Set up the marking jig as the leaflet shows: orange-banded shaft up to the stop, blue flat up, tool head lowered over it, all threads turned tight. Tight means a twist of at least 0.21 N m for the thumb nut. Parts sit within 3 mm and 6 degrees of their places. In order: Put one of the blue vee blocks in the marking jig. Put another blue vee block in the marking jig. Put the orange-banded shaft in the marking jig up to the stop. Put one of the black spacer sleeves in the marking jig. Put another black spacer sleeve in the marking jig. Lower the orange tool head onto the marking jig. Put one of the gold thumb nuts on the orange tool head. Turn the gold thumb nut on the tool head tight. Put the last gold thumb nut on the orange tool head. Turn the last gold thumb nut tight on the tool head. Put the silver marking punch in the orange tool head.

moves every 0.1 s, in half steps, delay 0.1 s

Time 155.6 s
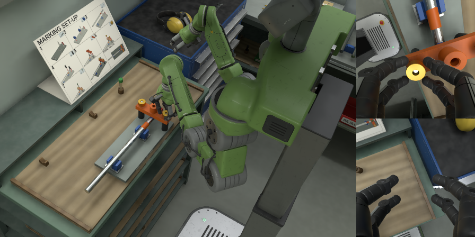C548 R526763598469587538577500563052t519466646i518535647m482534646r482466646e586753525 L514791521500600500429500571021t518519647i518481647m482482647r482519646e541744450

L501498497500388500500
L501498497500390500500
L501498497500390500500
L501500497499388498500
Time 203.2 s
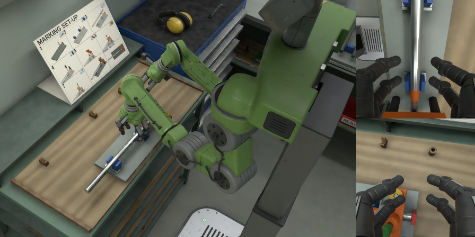C548 R490778548453587518536500593035t518474647i518526646m482526647r482474647e584758512 L482794495500600500414500551045t518531647i518469646m482469646r482531647e534743439

L502538499t500487500i500512500m500512500r500488500
L502536499t500487500i500512500m500512500r500488500
L502530499t500494500i500511500m500510500r500490500
L502524499t500496500i500505500m500505500r500495500
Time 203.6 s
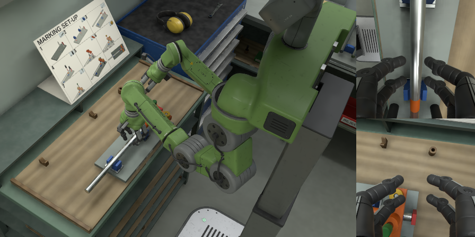C548 R490778548453587518536500593035t518474647i518526646m482526647r482474647e584758512 L482802495500600500414500551023t518518647i518479647m482479647r482521647e535747439

L502514499i500501500m500501500r500499500
L503506498t500491497i500507497m500508497r500491497
Lt500486494i500516493m500517493r500483493
Lt500484493i500520491m500520491r500480491
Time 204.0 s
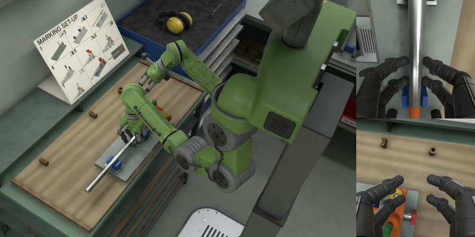C548 R490778547453587518536500593035t518474647i518526646m482526647r482474647e584758512 L482806495499600500414499551018t518517648i518482647m482482647r482517647e535748439

Li500519492
Lt500484493i500520492m500520491r500480491
hold
hold
L501500497497500495500
